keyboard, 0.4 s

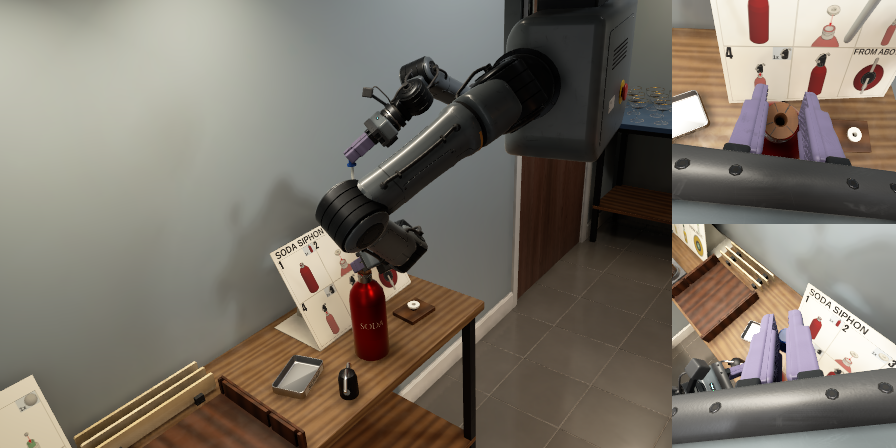R -12 463 1359, -81 58 -13, -16 0 99, 11. L -11 717 1260, -45 62 64, 82 0 57, 31. Base. Camera 1768, -5 43 90, 99 11 0

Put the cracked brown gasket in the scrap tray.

R> x11 L> a1 r12 s2 q1 x2
